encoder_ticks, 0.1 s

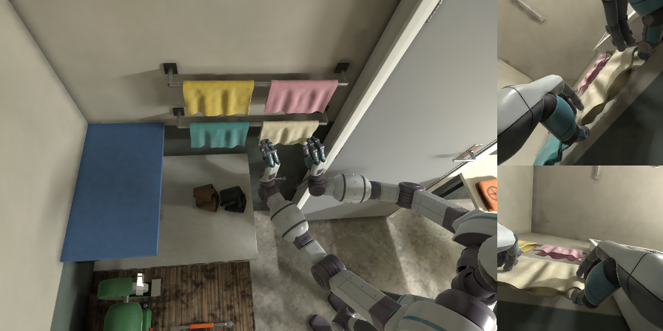R joints 46 31 -51 88 -117 -80 123, 763 -185 1137, 84 -24 48, -46 13 88, 36, tips 22 30 153, 30 86 155, 6 87 154. L joints 51 -9 -10 53 -4 66 7, 892 -38 1126, 84 -29 46, 44 -16 -89, 38, tips 22 -28 153, 30 -87 155, 6 -86 155. Torso joints 525. Base. Camera 500 587 2227, 29 -40 -87, -71 -70 8
2576,2396,1472,3044,712,1142,3443,36,22,30,153,30,86,155,6,87,154,2628,1946,1934,2649,2000,2802,2125,38,22,-28,153,30,-87,155,6,-86,155,525,0,0,2048

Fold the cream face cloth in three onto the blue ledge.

2576,2396,1472,3044,712,1142,3443,27,22,34,153,30,80,155,6,82,154,2627,1946,1934,2649,2000,2802,2126,31,22,-31,153,30,-82,155,6,-80,155,525,0,0,2048
